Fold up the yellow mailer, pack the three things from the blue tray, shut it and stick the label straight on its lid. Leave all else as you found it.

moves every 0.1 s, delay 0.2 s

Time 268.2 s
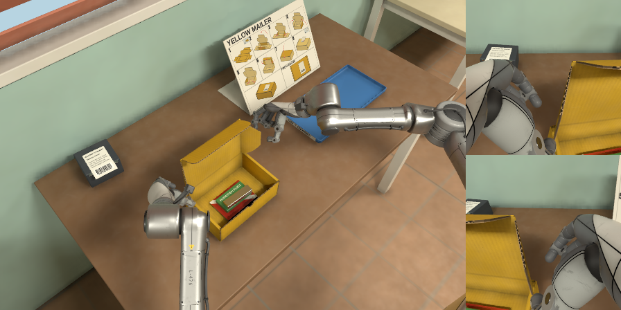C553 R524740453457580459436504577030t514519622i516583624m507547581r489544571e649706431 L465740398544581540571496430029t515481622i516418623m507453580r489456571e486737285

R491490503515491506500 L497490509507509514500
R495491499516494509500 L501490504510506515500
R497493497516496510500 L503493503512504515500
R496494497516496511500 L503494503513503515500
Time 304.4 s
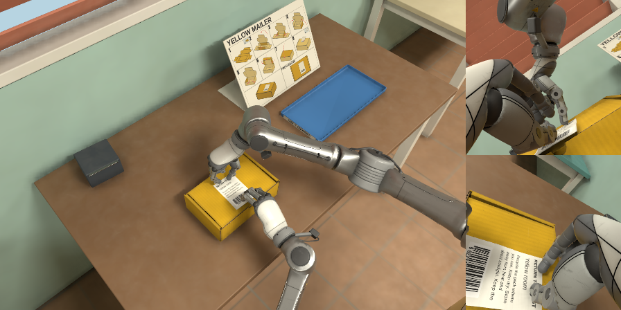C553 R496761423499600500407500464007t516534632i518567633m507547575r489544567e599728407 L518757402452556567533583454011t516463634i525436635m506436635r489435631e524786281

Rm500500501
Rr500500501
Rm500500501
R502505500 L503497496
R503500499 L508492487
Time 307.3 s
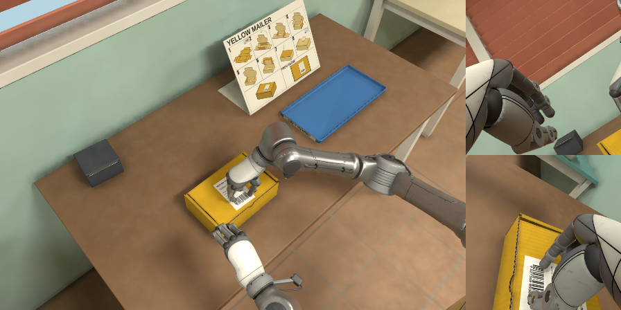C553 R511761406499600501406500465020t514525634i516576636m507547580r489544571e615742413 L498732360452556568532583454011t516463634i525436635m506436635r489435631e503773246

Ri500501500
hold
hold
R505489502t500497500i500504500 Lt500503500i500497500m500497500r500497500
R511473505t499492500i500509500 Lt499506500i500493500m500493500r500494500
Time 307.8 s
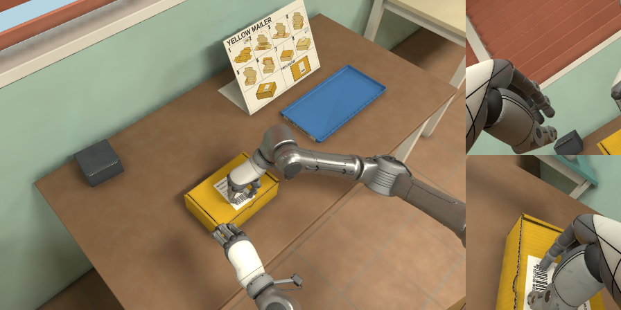C553 R510762406499600500406499465020t514525634i516576635m507547580r489544571e615743413 L498732360452556568532583454011t516463634i525436635m506436635r489435631e503773246

R523467512500503499500t498490500i500511500 Lt498509500i500490500m500490500r500491500
R537473517500505499500t498489500i500511500 Lt498511500i500489500m500489500r500489500
R544480521500506500500t499492500 Lt498511500i500489500m500489500r500489500
R545482523500506500500i500504500 Lt498511500i500489500m500489500r500489500
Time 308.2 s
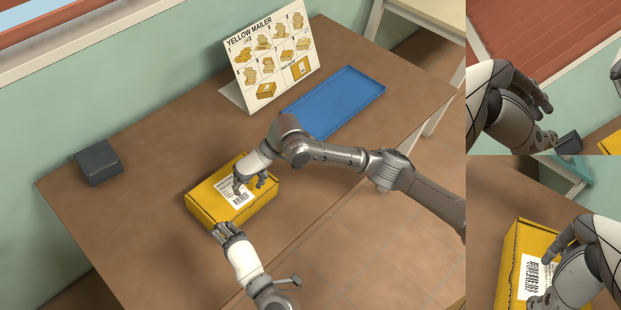C553 R519751410500600500405500468035t513516634i516587635m507547580r489544571e621739417 L498732360452556568532583454030t515472634i525426635m506426635r489426631e503773246

R545482523499506499500 Lt498511500i500489500m500489500r500489500
R545482522499506499500 Lt498511500i500490500m500490500r500489500
R545482522500506499500 Lr500493500
R545482522500506499500
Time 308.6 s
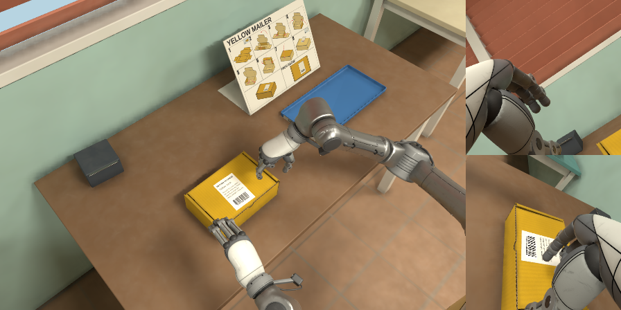C553 R537744420499600500403500477042t512511634i516591635m507547580r489544571e637738424 L498732360452556568532583454057t513485635i525412635m506412636r489412632e503773246

R545482523499506499500
R541483521499505500500
R527489513500503499500
R511495504500501499500
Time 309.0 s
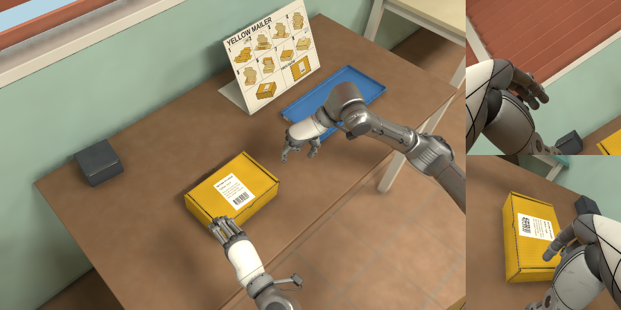C553 R555737429499600500401499485042t512511634i516591635m507547580r489544571e652735427 L498732360452556568532583454064t512489634i525409635m506409635r489409632e503773246

hold
hold
hold
hold
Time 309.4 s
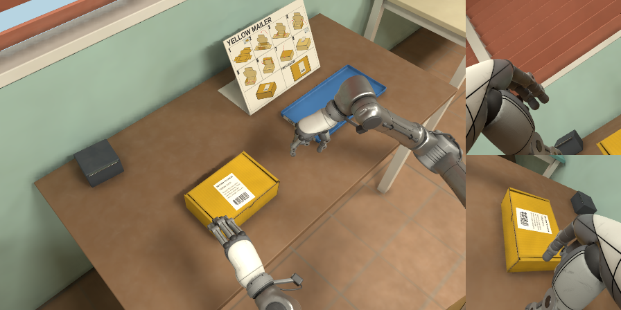C553 R558736430500600500401500486042t512511634i516591635m507547580r489544571e654734428 L498732360452556567532583454064t512489634i525409635m506409635r489409632e503773246

hold
R501499500 L501499498
hold
hold
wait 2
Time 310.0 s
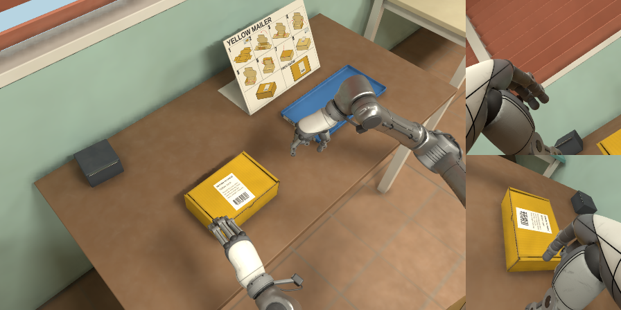C553 R558736431500600500401500486042t512511634i516591635m507547580r489544571e654734428 L498732360452556568532583454064t512489634i525409635m506409635r489409632e503773246

hold
hold
hold
hold
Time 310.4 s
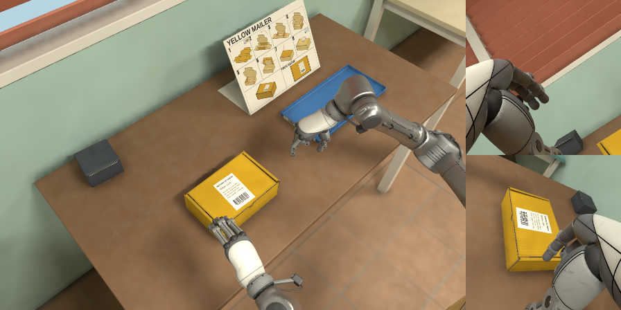C553 R558736431500600500401500486042t512511634i516591635m507547580r489544571e654734428 L498732360452556567532583454064t512489634i525409635m506409635r489409632e503773246

hold
hold
hold
hold
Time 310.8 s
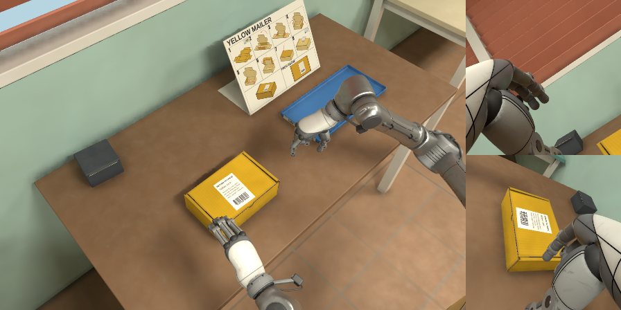C553 R558736431500600500401500486042t512511634i516591635m507547580r489544571e654734428 L498732360452556567532583454064t512489634i525409635m506409635r489409632e503773246

done
